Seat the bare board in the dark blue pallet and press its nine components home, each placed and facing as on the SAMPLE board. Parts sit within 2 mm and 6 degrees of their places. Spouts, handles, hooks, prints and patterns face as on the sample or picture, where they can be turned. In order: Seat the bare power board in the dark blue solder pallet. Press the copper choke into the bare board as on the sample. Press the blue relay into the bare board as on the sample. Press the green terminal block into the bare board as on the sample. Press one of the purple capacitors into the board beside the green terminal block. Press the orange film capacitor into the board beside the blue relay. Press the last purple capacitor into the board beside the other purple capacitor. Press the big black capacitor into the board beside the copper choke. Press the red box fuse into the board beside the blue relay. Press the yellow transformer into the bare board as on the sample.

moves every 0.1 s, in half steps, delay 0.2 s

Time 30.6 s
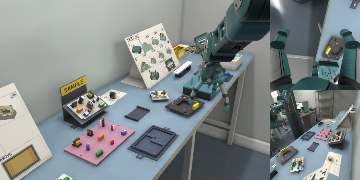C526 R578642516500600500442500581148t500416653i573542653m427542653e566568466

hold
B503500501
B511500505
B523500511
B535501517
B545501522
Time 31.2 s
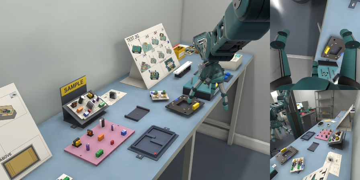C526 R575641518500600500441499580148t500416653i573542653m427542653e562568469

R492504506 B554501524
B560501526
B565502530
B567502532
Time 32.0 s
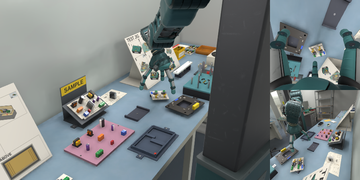C526 R519642556500600500428500570148t500416653i573542653m427542653e515568504

B549501522
B539501516
B528501512
B517500508
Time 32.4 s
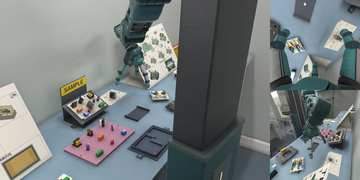C526 R494642569500600500424501565148t500416653i573542653m427542653e494568517

hold
hold
hold
hold
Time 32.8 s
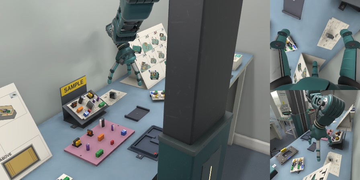C526 R489642571500600500423500564148t500416653i573542653m427542653e490568519

hold
hold
hold
hold
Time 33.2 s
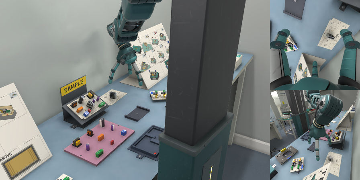C526 R489642571500600500423500564148t500416653i573542653m427542653e490568519

hold
R497502500501496502500t500504500i497498500m503498500
R491506505503488503500t500509500i492495500m508495500
R478514508505470509500t500512500i490494500m510494500
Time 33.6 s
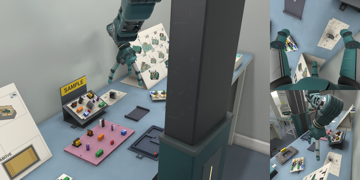C526 R489642571500600500422499563148t500417653i572542653m428542653e489568519

R465520513506448513500t500510500i491495500m509495500
R453526512508422516500t500507500i491495500m509495500
R446528513511402514500t500505500i491495500m509495500
R451524509512390506500t500505500i497498500m503498500
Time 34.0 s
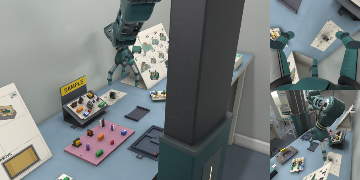C526 R482646573490599502405490531123t500430653i561535653m439535653e488573515

R458516506513386497500t500506500i497498500m503498500
R470510504514386486500t500499500i496497500m504497500
R480502504515392477500t500508501i482490500m518490500
R488496504515412475500t500501500i499499500m501499500
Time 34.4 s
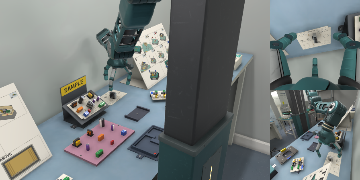C526 R473649575490599502413492452111t500435653i555532653m445532653e486583504

R494492505514434476500t500506500i496498500m504498500
R498494504509460482500t500499499i508505499m492505499
R500496503505480491500
hold
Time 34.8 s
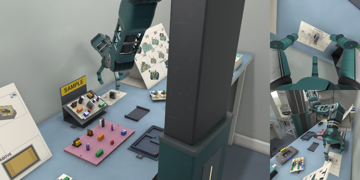C526 R472648576504600509448510415099t500439653i549528653m451528653e486589496

R500500500500498500500
hold
hold
Rt500514500i492495500m508495500
Rt500524500i485491501m515491501
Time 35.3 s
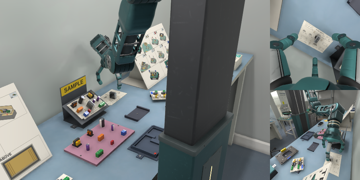C526 R472648576506599510451511414107t500438653i554531652m446531652e486590495

Rt500523500i491495503m509495503
Rt500516500i492496503m508496503
Rt500507500i492495503m508495503
Ri489494501m511494501
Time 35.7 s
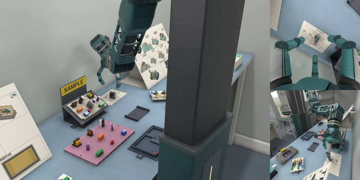C526 R472648576505599510451511414075t500462653i543525655m457525655e486590495

Ri488493500m512493500
Ri488493499m513493499
Ri488493499m512493499
Ri488493499m512493499
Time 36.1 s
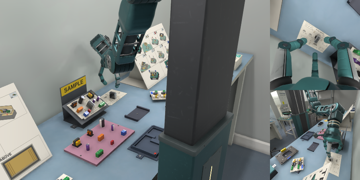C526 R472648576505599510451511414053t500465653i530517656m470517656e486590495

Ri488493498m512493498
Ri489494498m511494498
R499502498
R495510491
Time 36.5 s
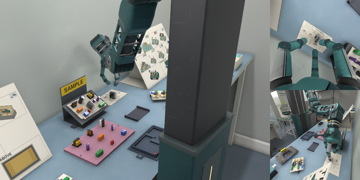C526 R472648576505599510451511414032t500465653i516510654m484509654e486590495

R492520484i498499499
R492538484
R491554486
R495560494
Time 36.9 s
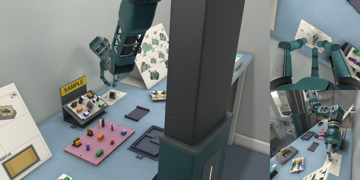C526 R470652574505599510451511414026t500465653i512507653m488507653e486591493

R500550503
R502532506
R504516505501502502500
R501506502
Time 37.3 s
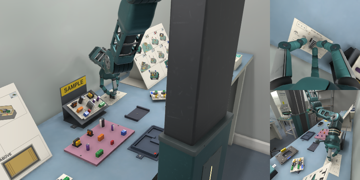C526 R470663574506599509451511414025t500465653i512507652m488507653e485589495

R500502500500500500500
R500500500
hold
Rt500510500
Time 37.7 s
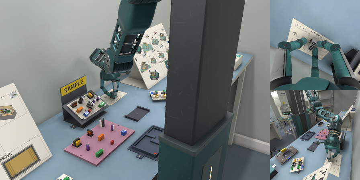C526 R470663574505599510450511414025t500465653i512507652m488507653e485589496

Rt500510503
Rt500511502
Rt500513500
Rt500517497
Rt500518495m500500499
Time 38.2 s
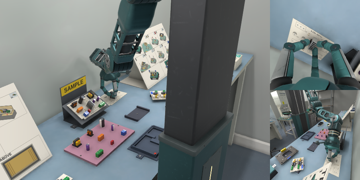C526 R470663574505599510450511414018t500476655i512507652m488507653e485589496

Rt500520494
Rt500521492m502499498
Ri498499500m503498498
Ri497498499m505497497
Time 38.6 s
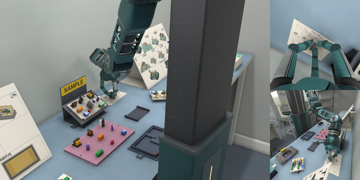C526 R470663574505599510450511414016t500482656i513508653m486508653e485589496

Ri496498499m506496497
Ri495497498m508496497
hold
R500500500
R500496500
R500488500
R500470500
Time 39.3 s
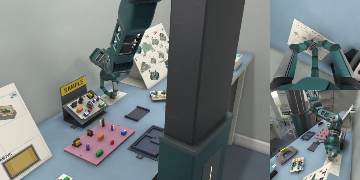C526 R470663574505599510450511414016t500482656i513508653m487508653e485589495

R500456500
R500446500
R500444500
R500454500
